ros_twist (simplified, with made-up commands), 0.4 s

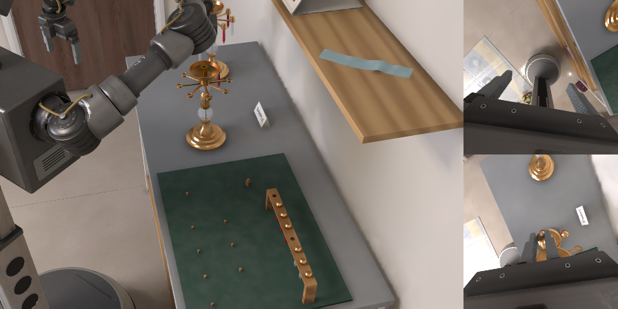R 689 -157 335, 27 21 -94, 62 -78 0, 17. L 368 121 364, 0 0 -100, 0 -100 0, 110. Base. Camera -570 -1138 1312, 61 41 -68, 57 -82 1

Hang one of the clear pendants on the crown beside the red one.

right_twist: {linear: {x: -0.001, y: 0.000, z: -0.094}, angular: {x: 0.00, y: 0.00, z: 0.00}}
right_gripper: {position: 0.000}
left_twist: {linear: {x: 0.000, y: 0.000, z: 0.000}, angular: {x: 0.00, y: 0.00, z: 0.00}}
left_gripper: {position: 0.110}
cmd_vel: {linear: {x: 0.000, y: 0.000}, angular: {z: 0.000}}
